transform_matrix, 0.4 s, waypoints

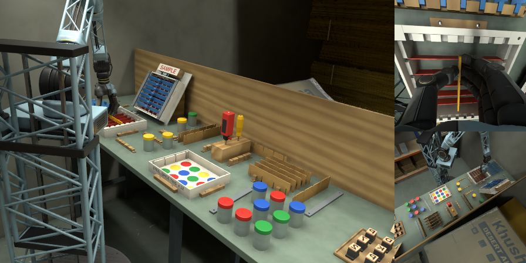R 640 57 55, 6 -6 -100, 72 -69 9, 0, tips 0 -14 176, 30 9 178, 0 9 178, -30 10 178. Base. Camera -1079 -597 672, 93 7 -37, 10 -99 6
matrix: 0.692 0.719 0.063 0.640 0.722 -0.689 -0.063 0.057 -0.002 0.089 -0.996 0.055; gripper: 0.000; thumb: 0.000 -0.014 0.176; index: 0.030 0.009 0.178; middle: 0.000 0.009 0.178; ring: -0.030 0.010 0.178
base: 0.000 0.000 0.000

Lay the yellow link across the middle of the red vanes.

matrix: 0.691 0.720 0.063 0.640 0.723 -0.688 -0.064 0.058 -0.003 0.090 -0.996 0.051; thumb: 0.000 -0.001 0.170; index: 0.030 0.002 0.175; middle: 0.000 0.000 0.174; ring: -0.030 0.003 0.175
base: 0.000 0.000 0.001
